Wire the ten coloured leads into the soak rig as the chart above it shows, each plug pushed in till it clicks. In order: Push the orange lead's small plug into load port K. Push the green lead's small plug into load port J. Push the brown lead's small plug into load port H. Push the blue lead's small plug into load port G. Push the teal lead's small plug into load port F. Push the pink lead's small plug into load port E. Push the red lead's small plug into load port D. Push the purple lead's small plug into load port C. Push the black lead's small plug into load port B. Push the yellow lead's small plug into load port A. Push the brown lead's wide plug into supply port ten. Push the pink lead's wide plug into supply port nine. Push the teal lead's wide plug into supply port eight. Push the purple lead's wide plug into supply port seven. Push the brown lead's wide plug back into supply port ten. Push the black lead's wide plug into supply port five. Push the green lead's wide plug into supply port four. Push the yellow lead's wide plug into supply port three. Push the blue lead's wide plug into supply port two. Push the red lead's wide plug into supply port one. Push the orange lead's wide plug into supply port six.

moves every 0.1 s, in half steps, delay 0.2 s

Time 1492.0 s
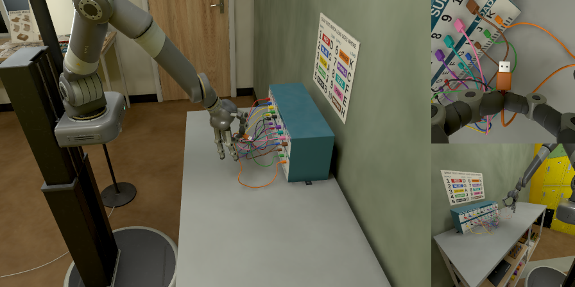C534 R518674524552583522446551433000t500489659i530592677m500509662r470606671e423541485

R513494561479482496500t500510493m500483489e519486582
R515492572475480494500t500508495m500486492r500497502e519488594
R519494580470480491500t500510493m500483489r500497501e518492586
R518498574470482489500t500512492m500480487e520502565
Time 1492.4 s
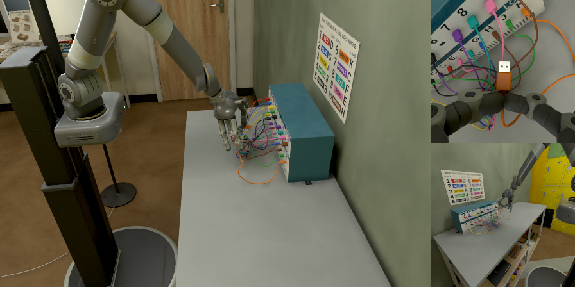C534 R521673537551584517459542419000t500489659i530594676m500509662r470602673e428537502

R518500566472482489500t500513491m500478485r500499500e523510549
R521504559474480489500t500514490m500476483r500497501e527516538
R526508556475480486500t500516489m500474481r500496502
R537518544475480484500
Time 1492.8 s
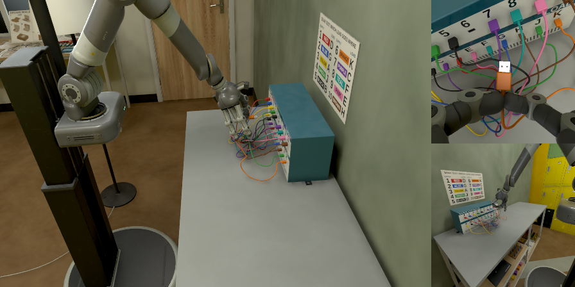C534 R525672553556582507474525407000t500489659i530594676m500509662r470599674e432537517

R546526528476480482500
R549536513483482485500
R550540505488486488500
R543536500492490491500
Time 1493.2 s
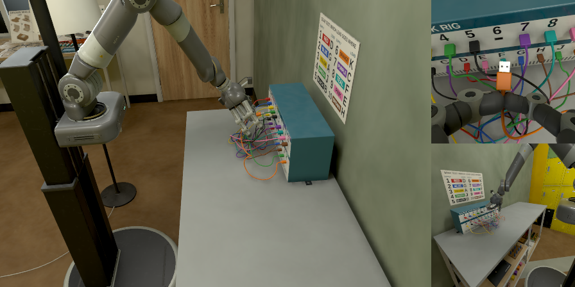C534 R534677561565576502492509401000t500489659i530594676m500509662r470595676e441544523

R533528500495494495500
R518516497
Rt500515490m500476483r500499500
R500498498502500498500t500513491i500499500m500478485r500498500
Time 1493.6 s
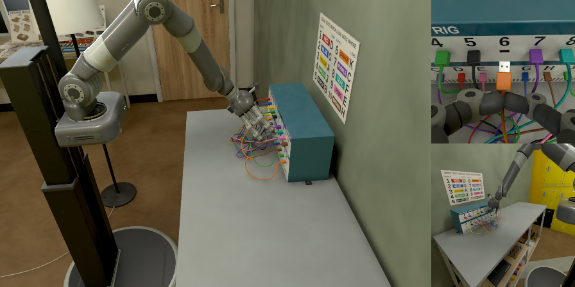C534 R543684562568573501499503400000t500489659i530594676m500509662r470595676e451553523

Rt500510493i500497501m500483489r500497501
Rt500508495i500498501m500486492
R500502500t500507495i500500501m500487492r500499500
R506506499t500506496i500501500m500490494r500501500
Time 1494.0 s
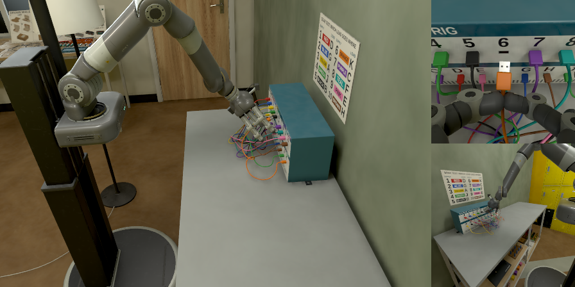C534 R543684561569572502499504400000t500489659i530592677m500509662r470593677e452554522

R512510498t500505497m500491495
R514512499t500504498i500503498m500493496r500504499
R514510499500500498500i500507497r500506497
R512508498t500503498i500510495m500494497r500509495
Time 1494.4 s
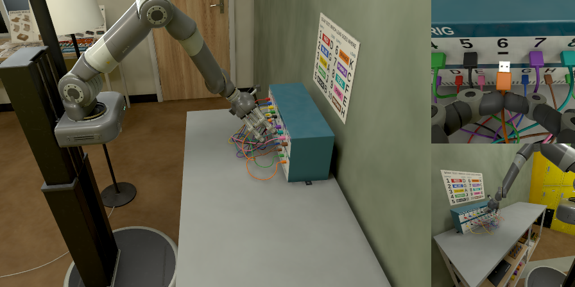C534 R545686561569573502499504400000t500489659i530593677m500509662r470594677e453556522

R512510498i500510495r500510494
R512508498i500509495r500509495
R510504498i500507496r500507496
Rr500505497
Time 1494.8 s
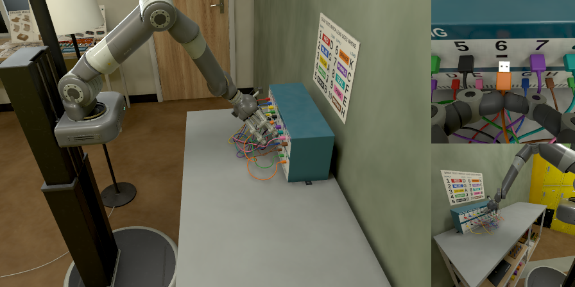C534 R547688561569572502499504400000t500489659i530604672m500509662r470603672e455558521

R504500499500500498500i500503498
hold
hold
R507498503i500499500
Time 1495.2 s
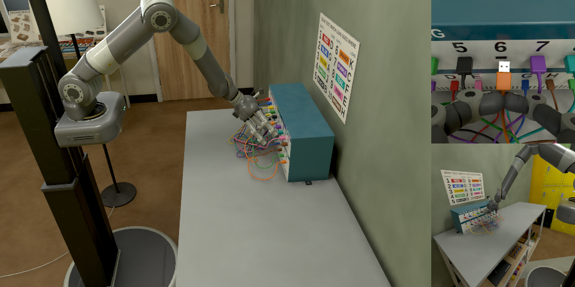C534 R548689561570572502499504400000t500489659i530609668m500509662r470608669e456559521

R511498504
R511502504
R511504504i500500501
R511506504
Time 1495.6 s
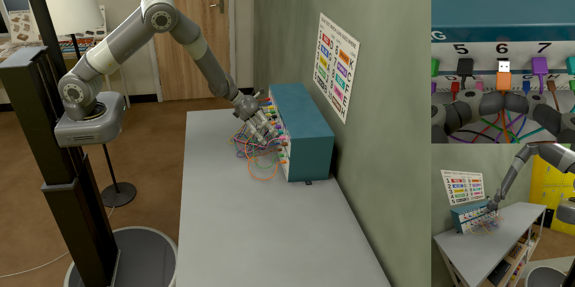C534 R548689561570572502499504400000t500489659i530610667m500509662r470609669e456559522

R511506502
R513502502i500498501
R512500500i500498501r500501500
R514498499
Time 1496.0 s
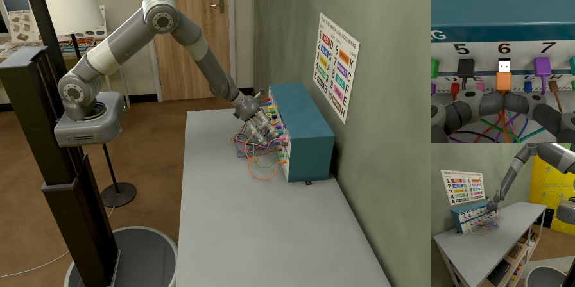C534 R549690562570571501498503400000t500489659i530613666m500509662r470609668e457561523

R514496499i500497502
R514492499501496496500
R512488498501496494500
R513486496501496492500
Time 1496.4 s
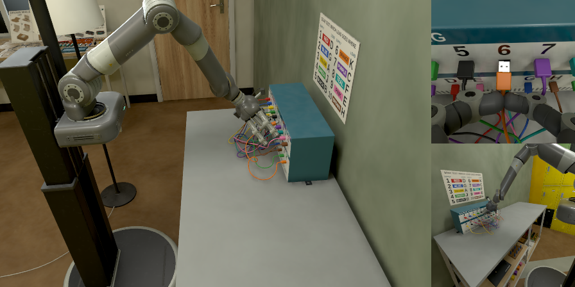C534 R549689562570571501497504400000t500489659i530614665m500509662r470610668e457561523

R515484495500496490500
R516482497502496489500
R516484497503498491500r500501499
R511490496501498494500
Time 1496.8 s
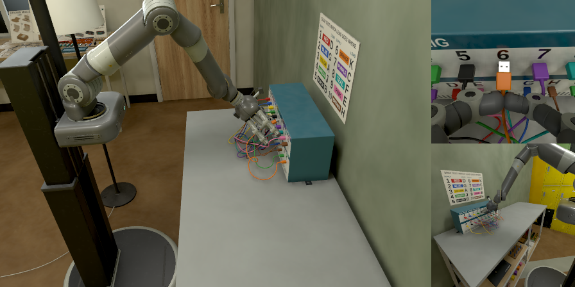C534 R550687562574567502499504400000t500489659i530611667m500509662r470610669e457561520

R508496499
hold
hold
hold
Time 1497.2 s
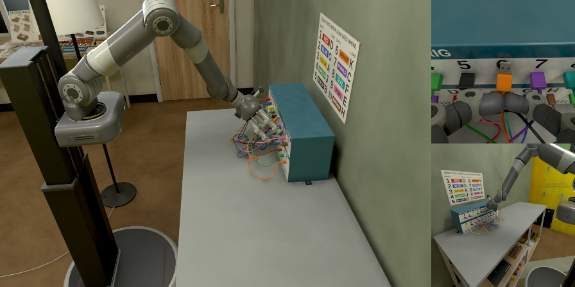C534 R551686561577564503500505400000t500489659i530611668m500509662r470610668e457561518

hold
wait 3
R498498498499500506500
R493496497498500513500
R489492498498502521500
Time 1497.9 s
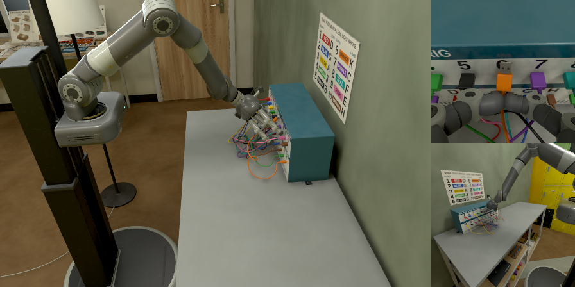C534 R551686561577564503500505400000t500489659i530611668m500509662r470611668e457561518

R488490500497502529500
R492490501498502525500
R496490503499500518500e479478555
R500490500499500514500
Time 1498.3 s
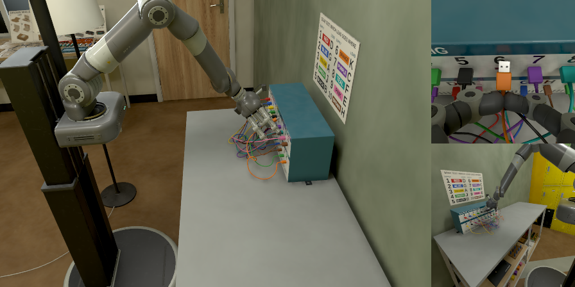C534 R549685560566575501498503400000t500489659i530611668m500509662r470610668e453555525

R500488502498502511500
R496494501498502513500e498500500
R498496500497502517500
R498492500498502523500
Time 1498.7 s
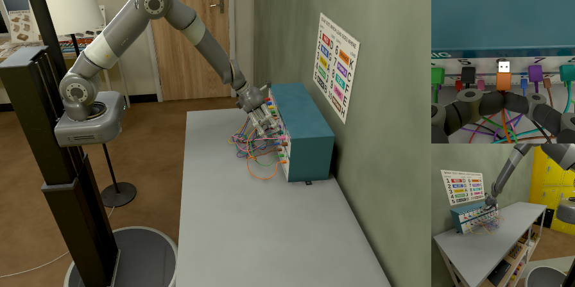C534 R549683561558582501497503400000t500489659i530611668m500509662r470610668e449552533

R498490498499502529500
R498486498498500533500
R498486502497500537500
R501486504499502537500
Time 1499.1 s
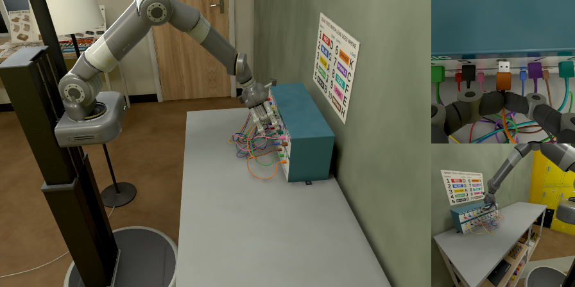C534 R548681561547588499496501400000t500489659i530611668m500509662r470610668e453556523

R500488502498504535500e536554485
R498488502497504527500e529548493
R498490500497506519500e522538500
R496494503496506511500
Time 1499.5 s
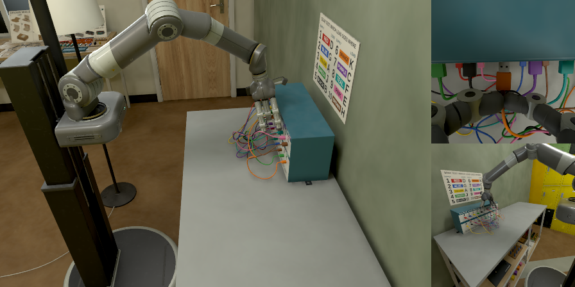C534 R548678561519598498497498400000t500489659i530611668m500509662r470608670e460566516

hold
hold
R494496501
R496496501498506498500
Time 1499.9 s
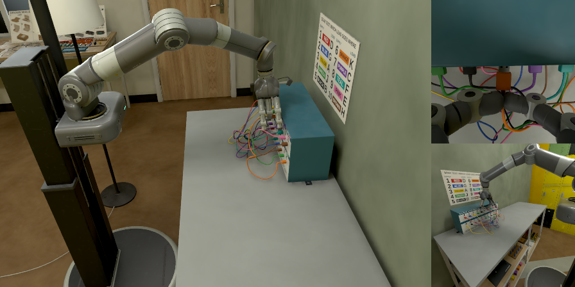C534 R549678561510599498498498400000t500489659i530611668m500509662r470607670e463572515

R496502501499504492500
R496510501497502486500e490486490
R494516499496502476500e485478484
R492520499496502468500
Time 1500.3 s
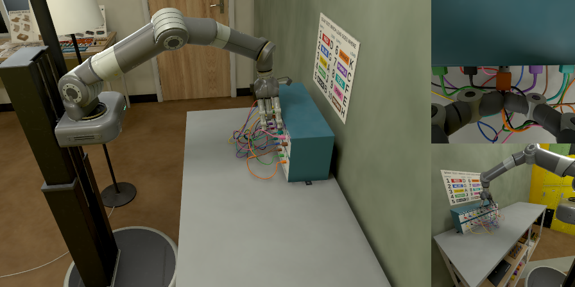C534 R549678562513599499498499400000t500489659i530611668m500509662r470607670e463571514

R490520502498502466500
R492520501500502465500
R494520501500502467500
R496518499499500470500
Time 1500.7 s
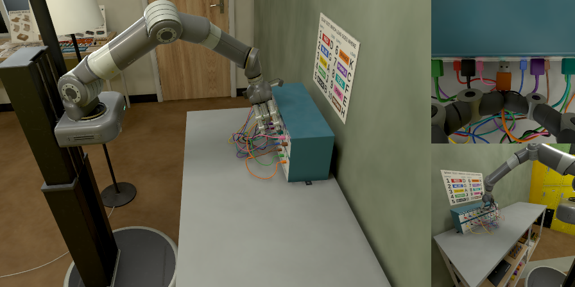C534 R548682561533595497498498400000t500489659i530611668m500509662r470610668e458564513

R496516501499500472500
R496516501500500476500
R496516501500500478500e498498523
R498516500500500480500
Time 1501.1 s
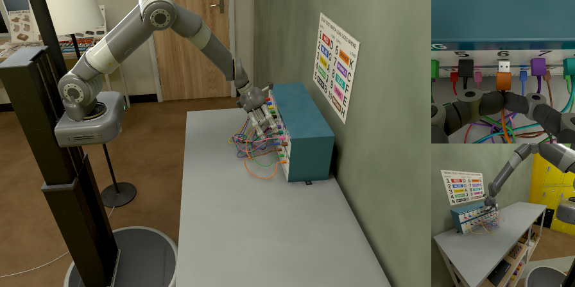C534 R548686561553585497497498400000t500489659i530611668m500509662r470610668e454557524

R500514500500500480500
R500510502501500484500
hold
hold
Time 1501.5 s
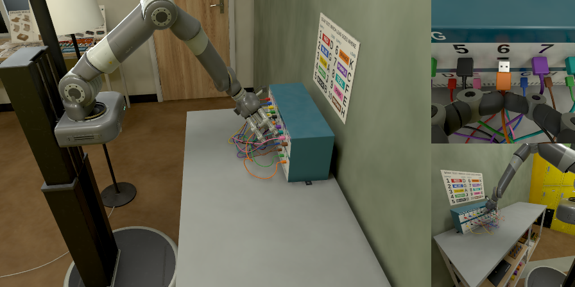C534 R548689561566575496497498400000t500489659i530611668m500509662r470610668e455559526

hold
R502502500
R504500499
R506500499
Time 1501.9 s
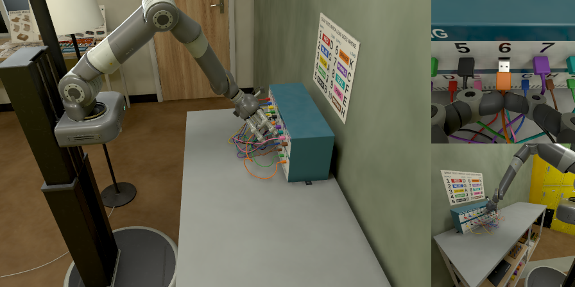C534 R548689562568573497497499400000t500489659i530611668m500509662r470610668e456560525

R506500501
R506502501
hold
hold
